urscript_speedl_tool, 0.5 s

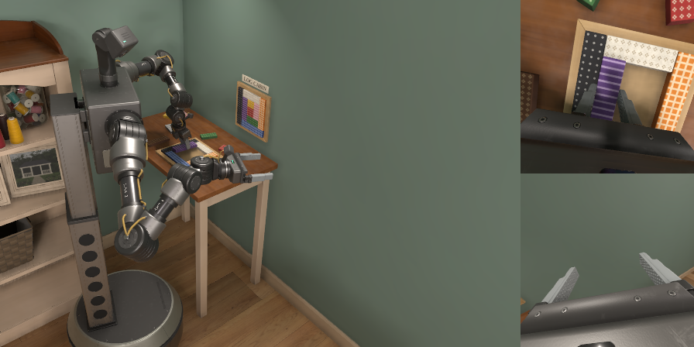R 63 801 1280, 94 7 33, 33 3 -94, 110. L -306 1175 2045, 17 95 27, 66 10 -75, 38. Base. Camera 1224, 4 54 84, 100 -7 0

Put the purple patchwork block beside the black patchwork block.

speedl(in_tool([0.000, 0.000, 0.000, 0.00, 0.00, 0.00]), a=5) # right
rq_move(0) # right
speedl(in_tool([-0.009, 0.002, 0.024, 0.20, 0.09, 0.06]), a=5) # left
rq_move(143) # left
set_base([0.000, 0.000, 0.000])
